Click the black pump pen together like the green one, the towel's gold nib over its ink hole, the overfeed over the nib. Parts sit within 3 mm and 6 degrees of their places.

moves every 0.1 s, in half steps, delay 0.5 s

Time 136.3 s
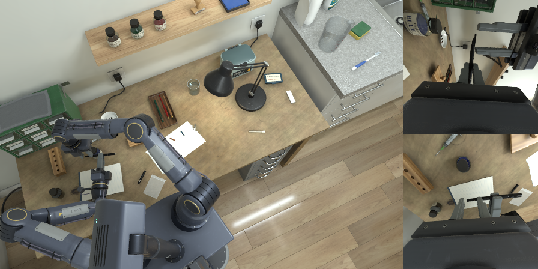C568 R368814358504599489600497509030e443744361 L384816361491500600499400500009e338762278

R614482467501414508500e599460537 L486498486
R614494463501410508500e597470533 L472498478
R610500464501410508500 L463500472
R608508466499406506500 L463500472
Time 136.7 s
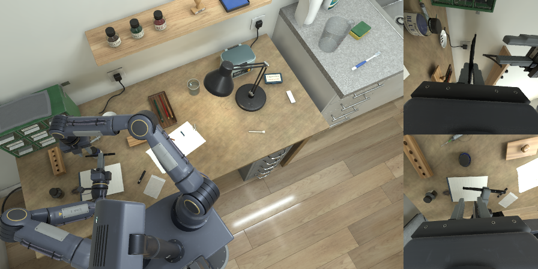C568 R374801356504599490594500535030e448737361 L384816361491500600499400500009e338762278

R598528470501408506500e575500524 L472498478
R585554474501408506500e555520530 L481498485
R564582482501408504500e528542536 L491498493
R537598490501410504500e500558538
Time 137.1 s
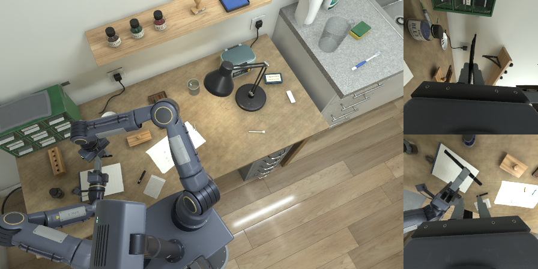C568 R396797349502600493554504584030e468728368 L379816358491500600499400500009e337761274

R521610493503410504500e482570537
R515618493503412504500e473578535
R513618496503418504500e472580529 L502498498
R513610496503428504500e475572522
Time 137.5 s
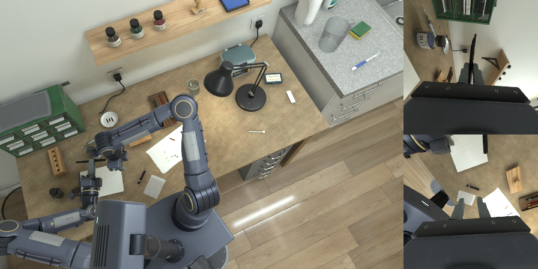C568 R416806344502600496490504599030e485727373 L374816354491500600499400500009e336757267

R512592496502444502500e478560516
R508572497502462502500e482548511
R504546499502482502500e489530506
R502528500e492520503
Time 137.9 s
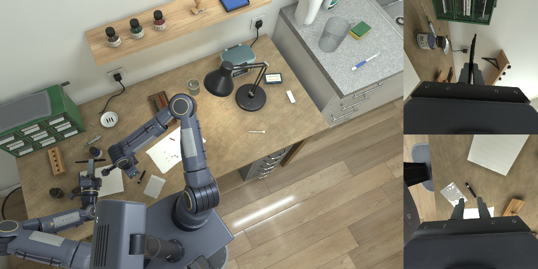C568 R420830342501600498432502573030e482741381 L374816354491500600499400500009e336757267

R502512500
hold
hold
hold
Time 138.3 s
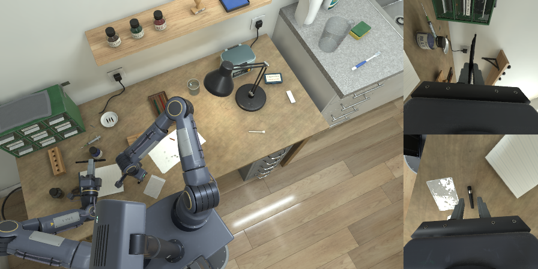C568 R421848342500600500410500544030e477754384 L374816354491500600499400500009e336757267

R508506515500498500500
R515512532500496500500
R518516538500496500500
R515518532500496500500
R509520517
